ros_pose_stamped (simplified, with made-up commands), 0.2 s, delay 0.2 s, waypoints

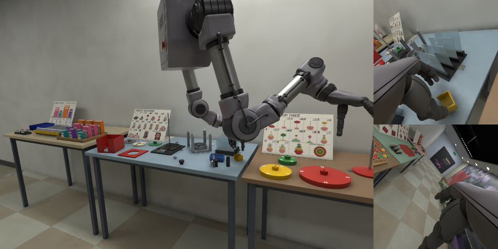R 480 -353 353, 5 -39 -92, 70 -64 30, 96, tips 15 -12 123, 26 105 124, 5 106 125, -16 106 122, -40 102 103. L 408 370 87, 16 7 -98, 34 -94 -1, 57, tips 15 -11 125, 24 -83 126, 5 -83 125, -11 -40 66, -27 -38 60. Base. Camera -197 -901 524, 21 96 -20, 98 -22 -4
right_pose: {position: {x: 0.4798, y: -0.3535, z: 0.3531}, orientation: {x: 0.905, y: 0.376, z: -0.053, w: 0.191}}
right_gripper: {position: 0.0960}
right_thumb: {thumb_x: 0.0150, thumb_y: -0.0121, thumb_z: 0.1231}
right_index: {index_x: 0.0259, index_y: 0.1054, index_z: 0.1244}
right_middle: {middle_x: 0.0050, middle_y: 0.1063, middle_z: 0.1253}
right_ring: {ring_x: -0.0161, ring_y: 0.1062, ring_z: 0.1217}
right_little: {little_x: -0.0397, little_y: 0.1020, little_z: 0.1032}
left_pose: {position: {x: 0.4081, y: 0.3704, z: 0.0875}, orientation: {x: -0.981, y: -0.174, z: -0.086, w: 0.018}}
left_gripper: {position: 0.0574}
left_thumb: {thumb_x: 0.0148, thumb_y: -0.0106, thumb_z: 0.1246}
left_index: {index_x: 0.0237, index_y: -0.0828, index_z: 0.1255}
left_middle: {middle_x: 0.0050, middle_y: -0.0832, middle_z: 0.1254}
left_ring: {ring_x: -0.0113, ring_y: -0.0401, ring_z: 0.0664}
left_little: {little_x: -0.0271, little_y: -0.0378, little_z: 0.0599}
base: {forward: 0.0000, left: 0.0000, turn_left: 0.000}

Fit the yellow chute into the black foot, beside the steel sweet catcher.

right_pose: {position: {x: 0.4799, y: -0.3535, z: 0.3531}, orientation: {x: 0.905, y: 0.376, z: -0.053, w: 0.191}}
right_thumb: {thumb_x: 0.0150, thumb_y: -0.0120, thumb_z: 0.1231}
left_pose: {position: {x: 0.4081, y: 0.3702, z: 0.0644}, orientation: {x: -0.982, y: -0.167, z: -0.086, w: 0.018}}
left_gripper: {position: 0.0573}
left_thumb: {thumb_x: 0.0148, thumb_y: -0.0105, thumb_z: 0.1246}
left_index: {index_x: 0.0239, index_y: -0.0826, index_z: 0.1255}
left_middle: {middle_x: 0.0050, middle_y: -0.0830, middle_z: 0.1254}
left_ring: {ring_x: -0.0113, ring_y: -0.0394, ring_z: 0.0659}
left_little: {little_x: -0.0272, little_y: -0.0380, little_z: 0.0594}
base: {forward: 0.0000, left: -0.0002, turn_left: 0.000}
